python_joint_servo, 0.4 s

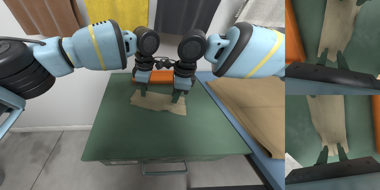R joints 139 33 -93 101 101 -92 -11, 526 -140 854, 0 -1 -100, 98 -21 0, 29. L joints 137 7 -92 75 100 -92 -35, 563 -9 855, 0 0 -100, -98 22 0, 29. Torso joints 250. Base. Head 0 45. Camera 242 0 1152, 71 0 -71, 0 -100 0
right.servo_j([2.423, 0.580, -1.628, 1.755, 1.754, -1.605, -0.187])
right.gripper.move(0.029)
left.servo_j([2.392, 0.127, -1.605, 1.310, 1.749, -1.602, -0.610])
left.gripper.move(0.029)
torso.move(0.250)
base.move(0.000, 0.000, 0.000)
head.move(-0.002, 0.786)

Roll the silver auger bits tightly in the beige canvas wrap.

right.servo_j([2.396, 0.581, -1.637, 1.757, 1.728, -1.584, -0.188])
left.servo_j([2.365, 0.122, -1.611, 1.304, 1.729, -1.579, -0.618])
head.move(-0.003, 0.783)
